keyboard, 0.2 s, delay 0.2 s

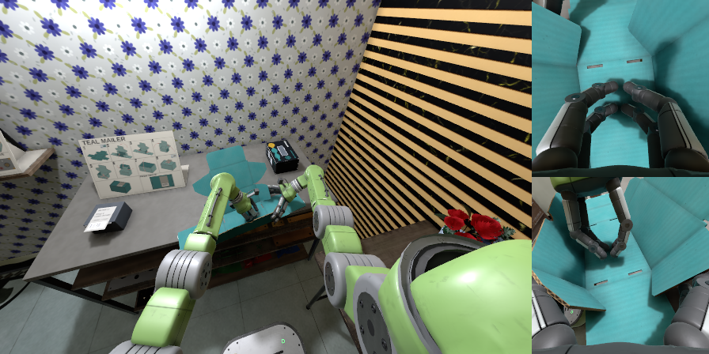R 8 685 511, -81 55 -23, -19 12 97, 126, tips 18 -98 129, 18 98 132, -18 93 136, -18 -93 136. L -58 699 473, 39 91 12, 28 1 -96, 6, tips 18 11 146, 18 -11 147, -18 -11 146, -18 9 146. Base. Camera 1524, 0 70 71, 100 0 0

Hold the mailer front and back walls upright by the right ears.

R> d1 s3 i2 q2 l1 thumb 0 4 3 index 0 -5 2 middle 0 -4 2 ring 0 5 2
